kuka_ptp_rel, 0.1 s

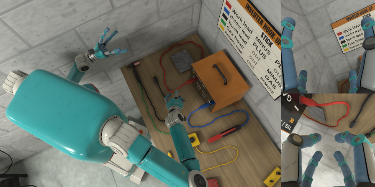R joints -17 66 -23 130 17 -30 -41, 354 -323 185, 73 32 -61, -28 95 17, 36, tips 0 -25 123, 24 0 123, 0 24 123, -24 0 123. L joints 11 5 -34 130 9 -28 113, 410 -9 480, 68 -66 30, -73 -61 31, 126, tips 0 73 123, 73 0 123, 0 -73 123, -73 0 123. Torso joints 663. Base. Camera -10 -503 1291, 25 30 -92, 45 -88 -17

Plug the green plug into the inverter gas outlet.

R: PTP_REL {A1 0.79, A2 0.70, A3 -1.89, A4 -0.81, A5 -3.30, A6 1.63, A7 -3.70}
R: GRIP(36.0)
